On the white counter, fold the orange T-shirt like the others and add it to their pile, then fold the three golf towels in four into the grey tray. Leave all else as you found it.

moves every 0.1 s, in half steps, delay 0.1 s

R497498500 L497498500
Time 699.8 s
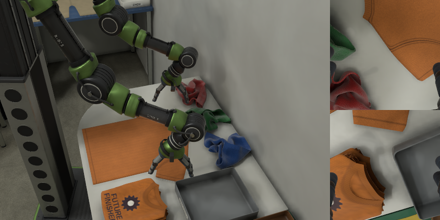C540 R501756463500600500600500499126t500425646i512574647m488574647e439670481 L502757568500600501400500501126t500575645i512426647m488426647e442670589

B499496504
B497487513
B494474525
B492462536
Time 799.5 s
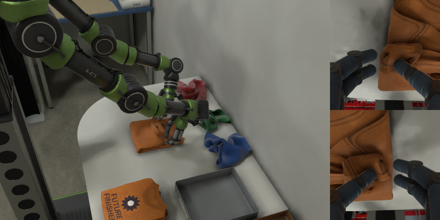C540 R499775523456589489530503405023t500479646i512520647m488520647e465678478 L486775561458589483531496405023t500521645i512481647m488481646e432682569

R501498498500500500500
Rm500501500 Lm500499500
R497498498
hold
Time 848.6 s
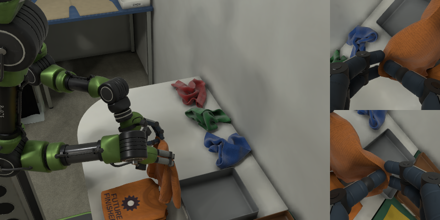C540 R497719442565566537575448459000t500493642i512507645m488509645e387679414 L488722470575566508462551423000t500507641i512491646m488490645e378684521

R533498513 L531498512 B486500500
R533498513 L535500514 B485500500
R536498512 L535498514 B484500500
R536498512 L537498514 B484500500
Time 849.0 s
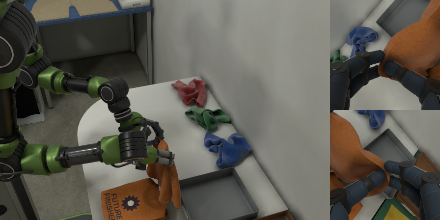C540 R496719442565566537575448459000t500493642i512507645m488509645e387681411 L488722470574566508462551423000t500507641i512491646m488490645e376684517

R537498514 L537498514 B484500500
R537498514 L539498512 B484500500
R540498513 L540498513 B483500500
R540498513 L540498513 B483500500
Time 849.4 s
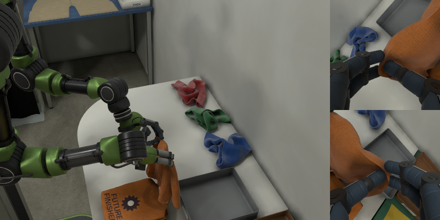C540 R496719442565566537575448459000t500493642i512507645m488509645e387682409 L488722470575566508462551423000t500507641i512491646m488490645e374684513

R539498515 L539498515 B483500500
R539498515 L539498515 B483500500
R539498515 L539498515 B483500500
R539498515 L539500515 B484500500
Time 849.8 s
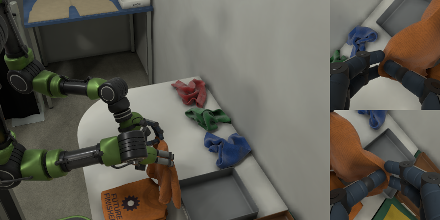C540 R496719442565566537575448459000t500493642i512507645m488509645e387683407 L488722470575566508462551423000t500507641i512491646m488490645e372683509

R539498515 L537498514 B484500500
R537498514 L537500514 B484500500
R536498512 L537498514 B485500500
R534498511 L533498513 B486500500
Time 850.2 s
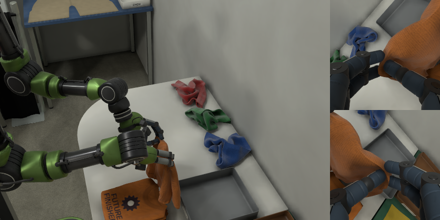C540 R496719442565566537575448459000t500493642i512507645m488509645e388684405 L488722470574566508462551423000t500507641i512491646m488490645e371682506

R531498512 L533498513 B486500500
R531498512 L530498513 B487500500
R527498511 L529498512 B488500500
R527498511 L525498510 B489500500
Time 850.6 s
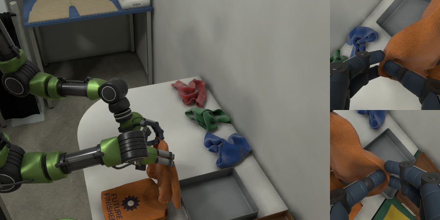C540 R496719442565566537575448459000t500493642i512507645m488509645e388684404 L488722470574566508462551423000t500507641i512491646m488490645e370681503

R525498510 L525498510 B489500500
R523498510 L523498510 B490500500
R520498507 L520498507 B492500500
R515498507 L515498507 B493500500
